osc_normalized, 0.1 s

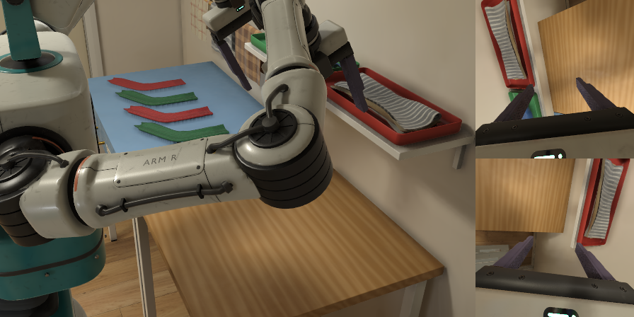R 533 -119 1154, 47 7 -88, 88 2 47, 103. L 528 143 1160, 46 -4 -89, -89 -3 -46, 103. Base. Camera 86 -823 1554, 31 81 -50, 93 -36 0

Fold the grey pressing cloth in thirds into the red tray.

[-0.080, -0.019, -0.100, -0.003, 0.034, 0.000, -0.70, -0.075, 0.011, -0.088, 0.002, 0.033, 0.000, -0.70, 0.000, 0.000, 0.000]
